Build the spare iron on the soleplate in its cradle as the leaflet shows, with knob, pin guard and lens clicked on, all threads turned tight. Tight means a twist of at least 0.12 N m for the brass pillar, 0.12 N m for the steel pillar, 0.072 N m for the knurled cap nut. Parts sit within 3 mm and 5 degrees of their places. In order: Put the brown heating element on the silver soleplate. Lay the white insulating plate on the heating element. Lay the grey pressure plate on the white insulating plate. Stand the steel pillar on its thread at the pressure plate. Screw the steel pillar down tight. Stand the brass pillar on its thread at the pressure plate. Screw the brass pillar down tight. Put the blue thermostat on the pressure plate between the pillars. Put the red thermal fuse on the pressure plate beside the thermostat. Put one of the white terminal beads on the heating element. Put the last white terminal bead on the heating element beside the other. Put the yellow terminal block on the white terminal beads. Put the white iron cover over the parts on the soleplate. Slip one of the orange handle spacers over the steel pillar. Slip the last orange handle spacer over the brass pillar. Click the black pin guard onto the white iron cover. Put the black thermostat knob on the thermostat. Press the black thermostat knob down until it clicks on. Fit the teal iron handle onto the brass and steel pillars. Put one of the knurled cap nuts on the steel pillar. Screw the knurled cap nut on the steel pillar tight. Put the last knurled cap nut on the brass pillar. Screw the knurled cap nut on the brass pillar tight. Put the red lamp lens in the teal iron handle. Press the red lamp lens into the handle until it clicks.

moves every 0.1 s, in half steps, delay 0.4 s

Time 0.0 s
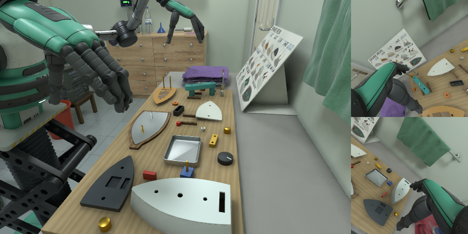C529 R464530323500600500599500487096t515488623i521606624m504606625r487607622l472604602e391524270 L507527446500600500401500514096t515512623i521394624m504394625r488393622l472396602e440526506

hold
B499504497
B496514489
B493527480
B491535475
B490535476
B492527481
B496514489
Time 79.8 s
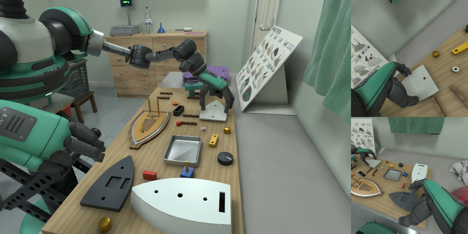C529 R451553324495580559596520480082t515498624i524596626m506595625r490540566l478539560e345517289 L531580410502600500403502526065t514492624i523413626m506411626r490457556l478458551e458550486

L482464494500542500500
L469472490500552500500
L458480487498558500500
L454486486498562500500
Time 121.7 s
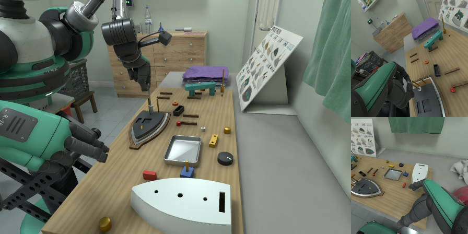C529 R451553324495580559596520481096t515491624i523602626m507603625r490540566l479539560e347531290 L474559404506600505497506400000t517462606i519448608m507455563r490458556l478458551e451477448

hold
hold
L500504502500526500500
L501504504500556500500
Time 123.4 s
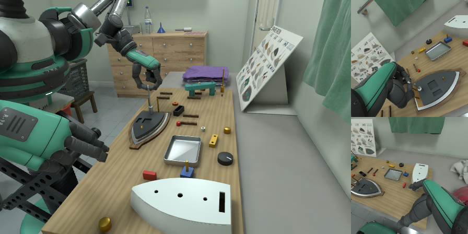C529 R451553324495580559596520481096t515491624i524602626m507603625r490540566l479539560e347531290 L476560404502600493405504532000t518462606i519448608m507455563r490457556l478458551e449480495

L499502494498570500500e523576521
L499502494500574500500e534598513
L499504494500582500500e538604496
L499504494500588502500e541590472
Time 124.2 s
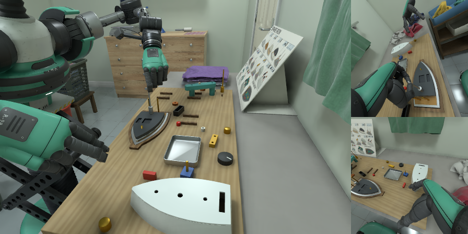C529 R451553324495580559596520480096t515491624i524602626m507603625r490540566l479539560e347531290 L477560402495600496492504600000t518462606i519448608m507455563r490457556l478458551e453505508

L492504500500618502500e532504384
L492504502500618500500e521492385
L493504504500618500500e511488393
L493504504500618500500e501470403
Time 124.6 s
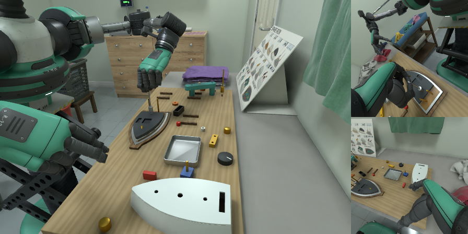C529 R451553324495580559596520480096t515491624i524602626m507603625r490540566l479539560e347531290 L476560401492600500564505577000t519462606i519448608m507455563r490457556l478458551e463515493

L495504505502618500500e489444416
L495504507502618500500e480424429
L498504509502618500500e475422442
L500504508502610500500e478440464
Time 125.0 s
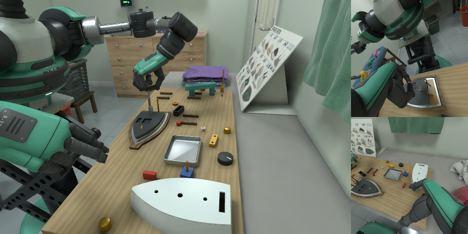C529 R451553324495580559596520480096t515491624i523602626m507603625r490540566l479539560e347531290 L475560401494600505599505512000t519462606i519448608m507455563r490457556l478458551e467514469

L501504506502570502500e488472484
Lt501483490i504517487
L502504502500504500500
hold
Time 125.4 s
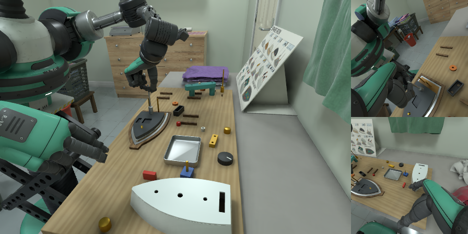C529 R451553324495580560596520481096t515491624i523602626m507603625r490540566l479539560e347531290 L474560402502600508565505424000t519462606i519448608m507455563r490457556l478458551e464500454

hold
L502502502t500487493i503514490
L502502502500496502500t500495498i501505497
L502502502500474502500t500501500i500499500
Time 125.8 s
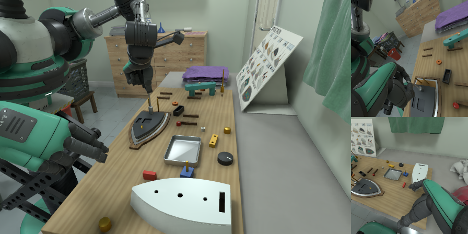C529 R451553324495580559596520481096t515491624i523602626m507603625r490540566l479539560e347531290 L474560403504600508539506408000t519462606i519448608m507455563r490457556l478458551e462496452

L504504499500446500500t500502500e504510507
L505504497500416500500i500498500
L505502497498394502500t501503500i500497500e509514533
L505500497498384502500t500506501i499493500m500500502r500501501l500501501
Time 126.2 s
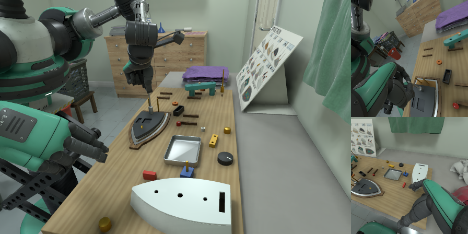C529 R451553324495580559596520481096t515491624i523602626m507603625r490540566l479539560e347531290 L474560403503600508542506409000t519462606i519448608m507455563r490457556l478458551e462496453

L505498497500382502500t500505501i499491500m500501506r500503503e507506570
L506498499501382504500t499502500i499494500r500502506l501502505e506518593
L506498501501382504500i500498500m500500506r500501504l501501503e505542614
L507498503501380504500t499499500m500500506r500500503l501501506
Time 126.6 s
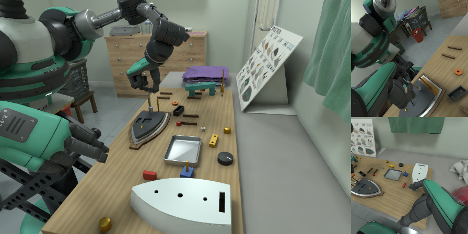C529 R451553324495580560596520481096t515491624i523602626m507603625r490540566l479539560e347531290 L475560402498600508588505453000t519465606i519444608m507455563r490457556l478458551e464499456

L507496505500380502500i500501500r500500502l500501504
L505494503500382502500r500500502l500501504
L503496503498382502500r500500502l500500502e452480607
L501496506498388502500r500500502
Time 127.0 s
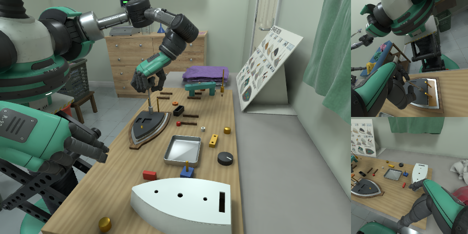C529 R451553324495580560596520481096t515491624i523602626m507603625r490540566l479539560e347531290 L475561401491600504593507537006t518468606i518437608m507456570r490460561l478460555e466504474

L501496506499394504500m500500501r500500502l501500501e447450563
L501496504499408504500r500500502
L498496502500424502500
L496498501502434502500e459404481
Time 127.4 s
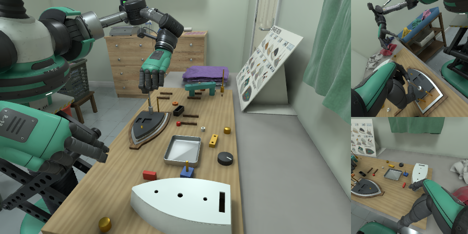C529 R451553324495580560596520481096t515491624i524602626m507603625r490540566l479539560e347531290 L477560402491599497532506595006t518468607i518438608m507456573r490460564l478461559e458503498

L498498498502438502500
L498498500500442502500e451390437
L497498503500448502500e464426449
L499498504503450503500e487470476
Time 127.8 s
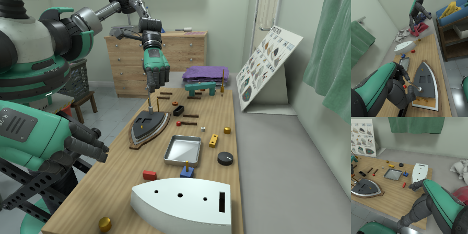C529 R451553324495580560596520481096t515491624i523602626m507603625r490540566l479539560e347531290 L477560403492599491475506597005t518468607i518438608m507457574r490460566l479461560e448491506

L501498504502450502500e508506498
L500502502500440502500e526528505
L498500502503414503500e547542490
L497500503503392505500e562546457
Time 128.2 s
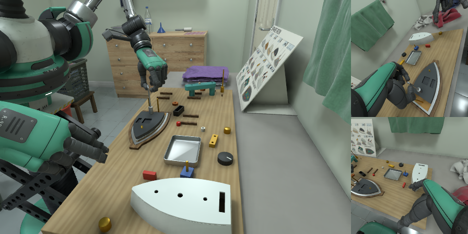C529 R451553324495580560596520481096t515491624i524602626m507603625r490540566l479539560e347531290 L476560403495599490434504575005t518468607i518438608m507457574r490460566l479461560e440470496

L495500503503384505500
L494500501505382505500
L492500500508384506500
L491500498508384506500e513498384
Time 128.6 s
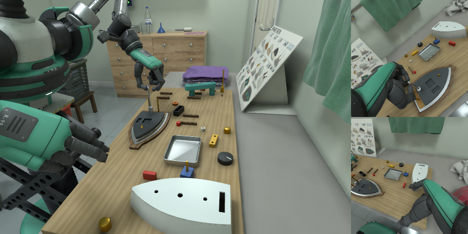C529 R451553324495580559596520481096t515491624i523602626m507603625r490540566l479539560e347531290 L476560404498599490405502530005t518468607i518438608m507457574r490460566l479461560e445474495

L493500497506382509500e509510395
L495500495506382509500
L495502495506384509500e505522423
L495500495506402507500
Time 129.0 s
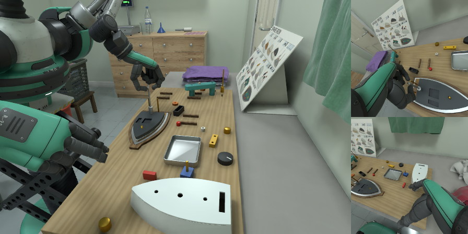C529 R451553324495580559596520480096t515491624i523602626m507603625r490540566l479539560e347531290 L476560404503600493415499447005t518468607i518438608m507457574r490460566l479461560e453476475

L497498495503446505500
hold
L500500502500498500500
hold
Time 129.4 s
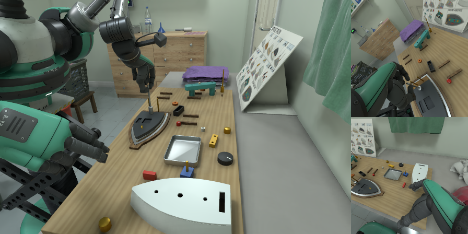C529 R451553324495580559596520480096t515491624i523602626m507603625r490540566l479539560e347531290 L475560404501600500484500401005t518468607i518438608m507457574r490460566l479461560e454479456

hold
L500500498t500496500i501504500
Lt500495500i501505500
hold
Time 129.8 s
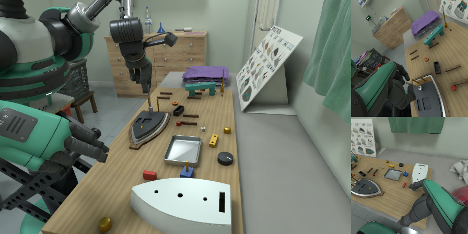C529 R451553324495580559596520481096t515491624i524602626m507603625r490540566l479539560e347531290 L475560404500600501499501400005t518468607i518438608m507457574r490460566l479461560e455481452

Li500505500
Lt500503500i500505500
L500498500498504500500i500505500
L500498500498526500500t500501499i500501499
L500500502500554500500t501492495i502507495m500500498r500500498l500500498e491482514
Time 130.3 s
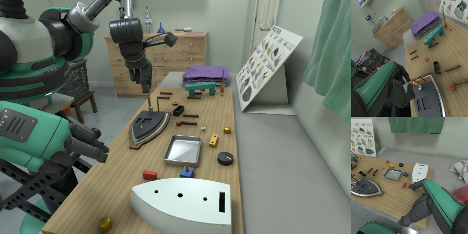C529 R451553324495580559596520481096t515491624i523602626m507603625r490540566l479539560e347531290 L475560403500600501499501400000t518464607i519442608m507457574r490460566l479461560e455481452

L500500502500584500500t502484491i503513490m500500497r500500497l500500497
L502498502500606500500t502482489i503515488m500500497l501500497
L504498501500614500500t502484491i503515489m500500497r500500497l501500497e490476566
L504498499500616498500t501483491i503516489m500500497r500500497
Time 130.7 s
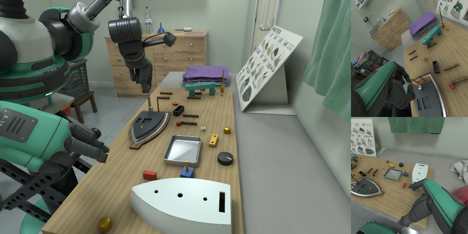C529 R451553324495580559596520481096t515491624i523602626m507603625r490540566l479539560e347531290 L475560403500600500491500400000t518466607i519446608m507457574r490460566l479461560e455480453

L504498499498616500500t502483490m500500497l500500498e490492594
L503498497498616500500i504517488m500500497r500500497l500500498
L503498497500616500500m500500497l500499498e490522613
L503498495500614500500
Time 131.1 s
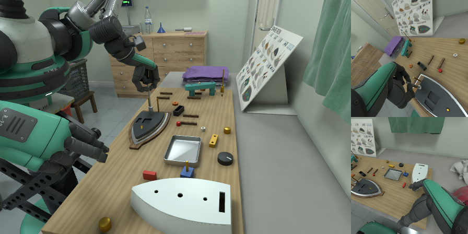C529 R451553324495580560596520481096t515491624i524602626m507603625r490540566l479539560e347531290 L475560404499600501427500431000t518462605i519447607m507456571r490460563l479461557e453476463

L501498494500608500500m500500497r500499498l500499498e487540597
L501498494498602500500
L499498494498592500500
L499498494498584500500m500499498r500499499l500499499
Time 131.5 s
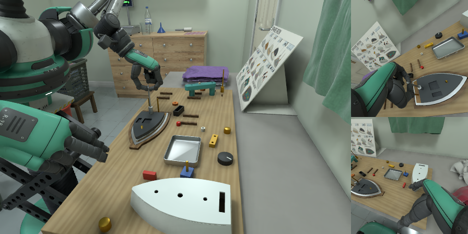C529 R451553324495580560596520481096t515491624i523602626m507603625r490540566l479539560e347531290 L476560404500600500400500500000t518462605i519447608m507456568r490460560l479461554e451477485

L499498494500580500500e512558528
L499498494500580500500e526584517
Re500498500 L499500494500584500500r499499499l500499499e534602507
L499500496500588500500e536602488
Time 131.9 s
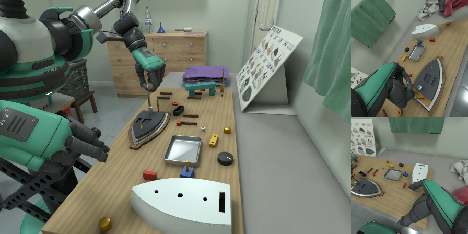C529 R451553324495580559596520480096t515491624i523602626m507603625r490540566l479539560e347531290 L476560403500600501435499576000t518462606i519447608m507456564r490459557l478460552e449486502

L497500497500598502500
L497500497502610502500
L495500497502616502500
L495500497500618502500e541516401
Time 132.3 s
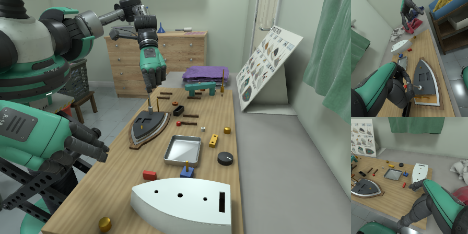C529 R451553324495580559596520480096t515491624i523602626m507603625r490540566l479539560e347531290 L476560402500600500490500599000t518462606i519448608m507455563r490459557l478458551e453503507

L494500499500620502500
L494502499502620502500e525494392
L494502501502618502500
L495500503502618500500e509476402
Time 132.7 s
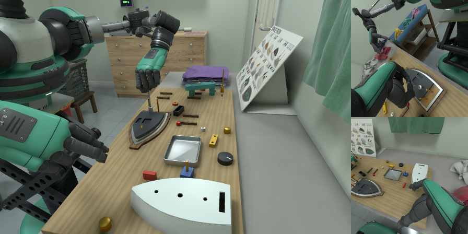C529 R451553324495580559596520480096t515491624i524602626m507603625r490540566l479539560e347531289 L476560402501600500562499578000t519462606i519447608m507455563r490458556l478458551e462515495

L497500503502620500500e495442415
L497500503503620497500e484412420
L497500505503618497500e482430438
L499500504502612500500e485458462
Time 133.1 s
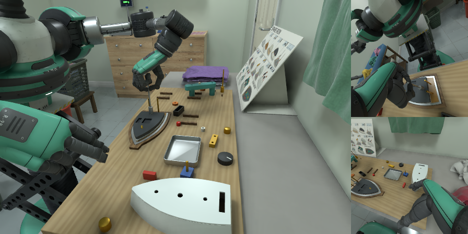C529 R451553324495580559596520481096t515491624i524602626m507603625r490540566l479539560e347530290 L475560402500600499600500503000t519462606i519447608m507455563r490458556l478458551e467515474

L500500502502574500500
L500500500503530497500
L500500500
Lt500484489i504517486r500499500
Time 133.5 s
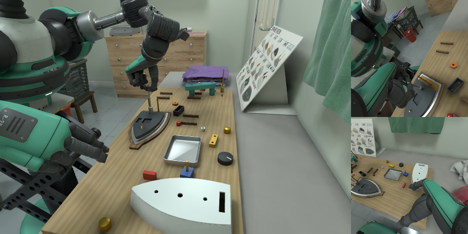C529 R451553324495580559596520481096t515491624i523602626m507603625r490540566l479539560e347531290 L474560402500600499567499425000t519462606i519447608m507455563r490458556l478458551e465501459

L500500500500500500500t500487492i503514489
Lt500495497i501506496
L500498500500498500500t500501500i500499500r500501500
L500498498500476500500
